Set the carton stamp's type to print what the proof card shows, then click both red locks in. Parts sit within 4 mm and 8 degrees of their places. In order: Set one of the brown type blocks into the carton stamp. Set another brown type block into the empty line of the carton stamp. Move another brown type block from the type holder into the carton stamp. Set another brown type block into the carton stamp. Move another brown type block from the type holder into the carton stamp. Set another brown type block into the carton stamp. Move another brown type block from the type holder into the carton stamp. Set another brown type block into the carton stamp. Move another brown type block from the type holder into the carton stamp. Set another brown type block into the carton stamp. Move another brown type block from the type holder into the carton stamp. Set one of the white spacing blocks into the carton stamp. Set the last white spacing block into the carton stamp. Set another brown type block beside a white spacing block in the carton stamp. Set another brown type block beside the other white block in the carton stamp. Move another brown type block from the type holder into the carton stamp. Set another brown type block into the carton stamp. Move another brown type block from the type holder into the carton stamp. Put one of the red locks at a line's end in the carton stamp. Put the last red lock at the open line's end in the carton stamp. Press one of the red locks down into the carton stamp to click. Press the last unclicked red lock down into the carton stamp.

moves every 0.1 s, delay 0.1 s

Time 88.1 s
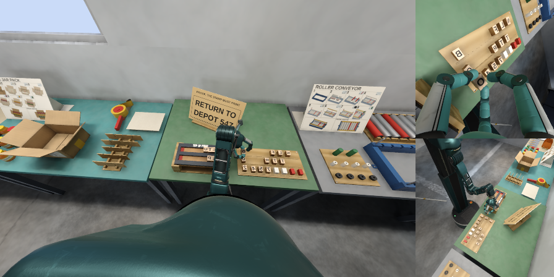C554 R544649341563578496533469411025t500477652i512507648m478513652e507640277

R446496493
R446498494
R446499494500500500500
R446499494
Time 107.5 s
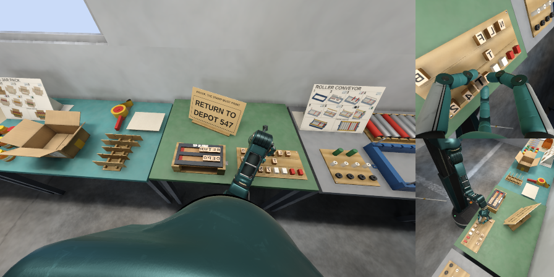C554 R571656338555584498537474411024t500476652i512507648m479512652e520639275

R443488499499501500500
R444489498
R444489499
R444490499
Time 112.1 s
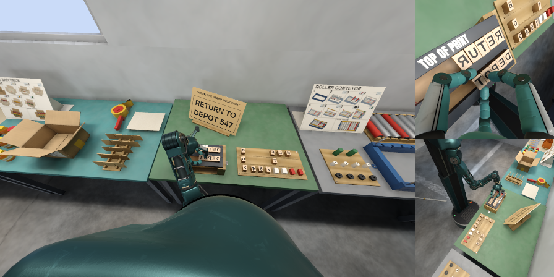C554 R492655336554584496536473411031t500473652i515509648m476514652e489641273

R511482502i505503502m499500500
R529486504t500499500i506504503
R543492506500501500500i506503502
R552497507
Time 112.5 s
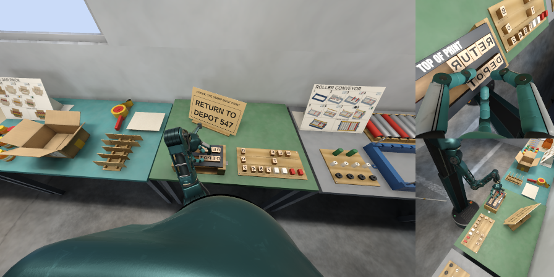C554 R498650336554584496536473411035t500472652i520511650m476514652e491640276

R555499508500501500500i503502501
R555500508
R554501508500501499500
R554503507500501499500
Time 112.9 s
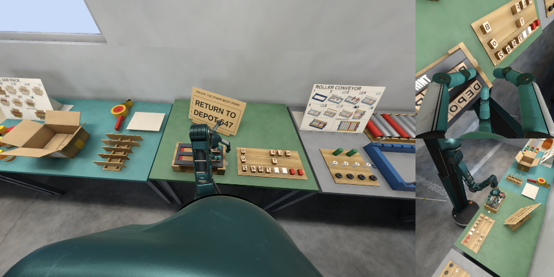C554 R520649340553585495535473410039t500472652i524514652m476514652e500640278

R554505507
R554507507500501500500
R554508508500502499500
R554509508
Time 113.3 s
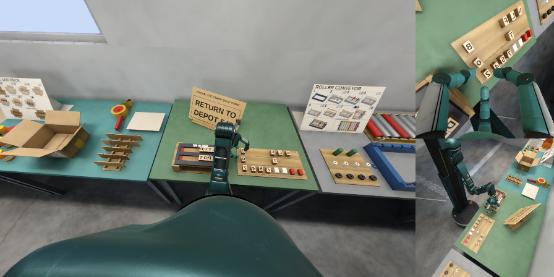C554 R543651343553584494533473410040t500472652i524514652m476514652e509639280

R553509508501501500500
R553510507501501500500
R554509507
R553509508
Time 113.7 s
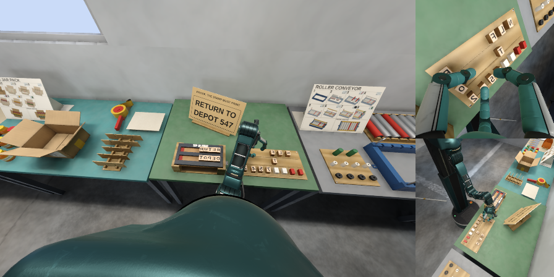C554 R566655346553584493531473409040t500472652i524514652m476514652e519636282

R553509508501501499500
R553509508
R554509508500501500500
R553509508500501500500
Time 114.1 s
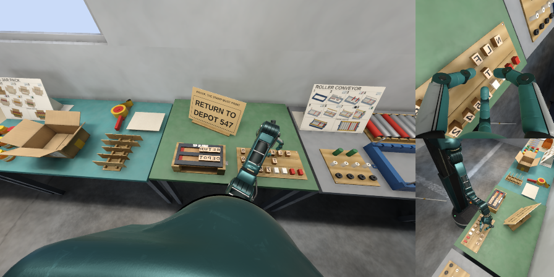C554 R589659349554584492529473408040t500472652i524514652m476514652e530631286

R552509508
R550508508501500499500
R540508506
R525511504501500500500
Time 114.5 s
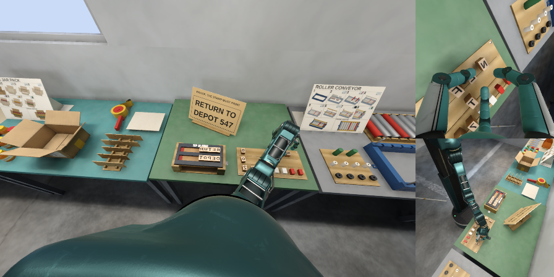C554 R611663352554584491528472408040t500472652i524514652m476514652e543620291

R512510502
hold
R500500501
hold
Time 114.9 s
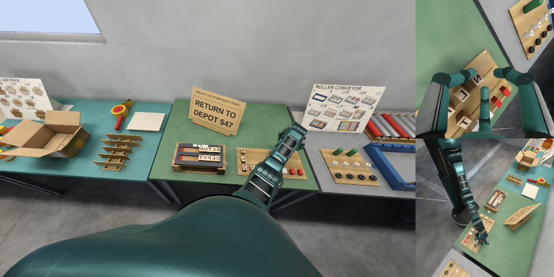C554 R618666353553584491528473408040t500472652i524514652m476514652e548615293

hold
R501504499500499500500
R502509497500498500500
R502512497
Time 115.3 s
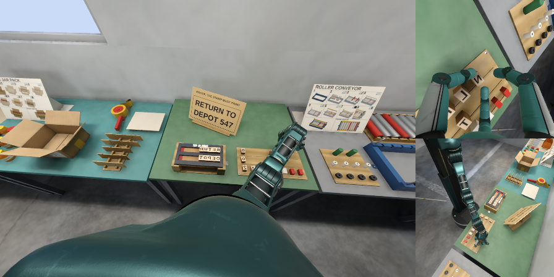C554 R619667353554584492529473408040t500472652i524514652m476514652e548615293

R501511499
R500508500
R500505500
hold
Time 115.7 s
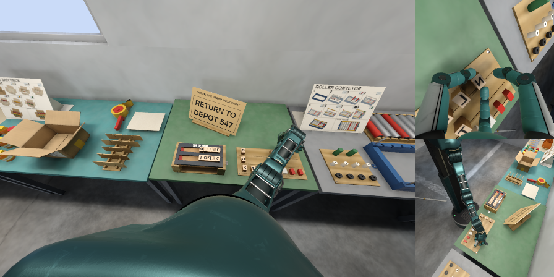C554 R619671352554584492529473408040t500472652i524514652m476514652e548616292

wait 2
Rt500505500i497498500m504498500
hold
Rt500505500i497498500m504498500
Rt500501499i499500500m502499499
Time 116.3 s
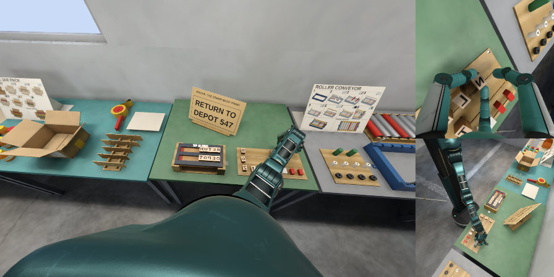C554 R619672352554584493529473408035t500475653i522513652m477513653e548616292

Rt500504498i496498498m506497497
Rt500507497i492496497m510494496
Rt500509497i491495496m511494495
hold
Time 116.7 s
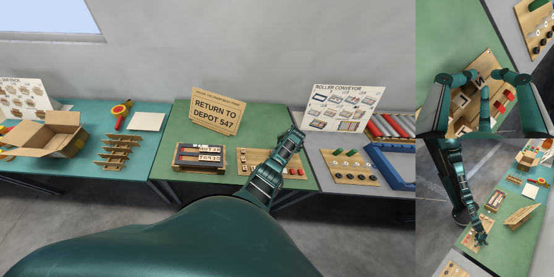C554 R619672352554584492529473408030t500475652i518510650m479512652e548616292

Rt500509497
hold
hold
hold
R500495500
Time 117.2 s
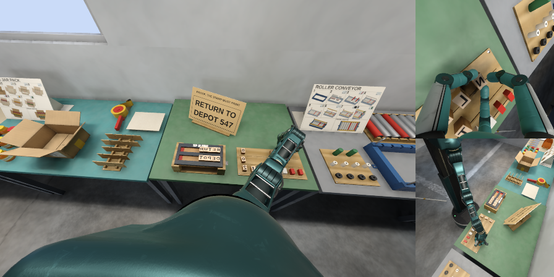C554 R619672352554584492529473408025t500476652i512507648m479512652e548616292

R500487500
R493480500
R479477499
R464479499
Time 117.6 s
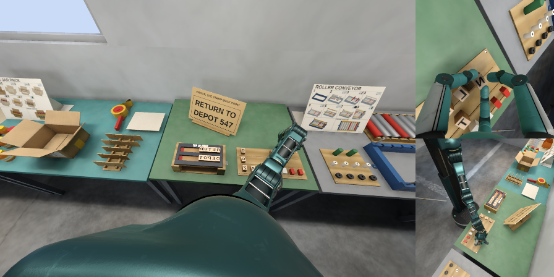C554 R617666352554584493530473408025t500476652i512507648m479512652e547616292

R453484499
R447489499499499500500
R445490499
R446490499
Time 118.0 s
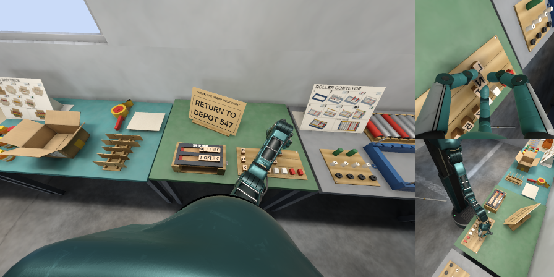C554 R597659352554584493531473409025t500476652i512507648m479512652e537626289

R446491499500500500500
R445491499500499500500
R446491499
R446491499
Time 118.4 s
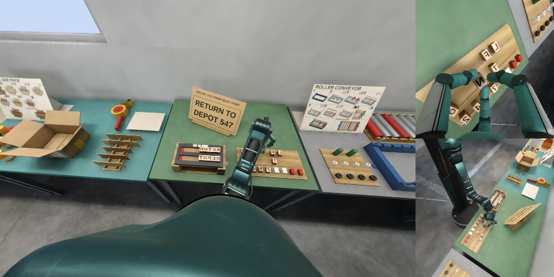C554 R574655351554584495532473409025t500476652i512507648m479512652e525633286

R446490499499500500500
R446490499499499500500
R446490499
R446491498
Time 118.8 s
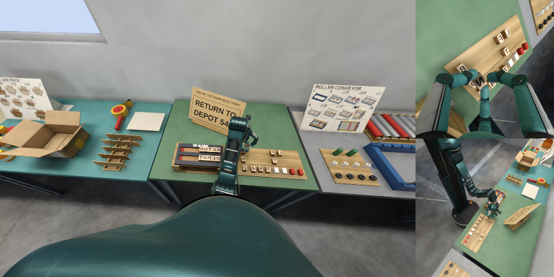C554 R552651351555584495533473409025t500476652i512507648m479512652e514636285

R446492499
R446494499500499500500
R446496499
R446498499499499501500
